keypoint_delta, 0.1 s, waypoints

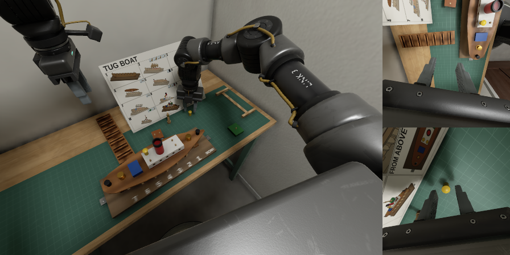R -5 555 546, 0 100 0, 99 0 -17, 36. L -283 282 334, 0 100 1, 34 1 -94, 40. Base. Camera 599, 0 79 61, 100 0 0

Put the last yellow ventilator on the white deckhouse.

R499525500 L499500500503500500503501499 B500500500
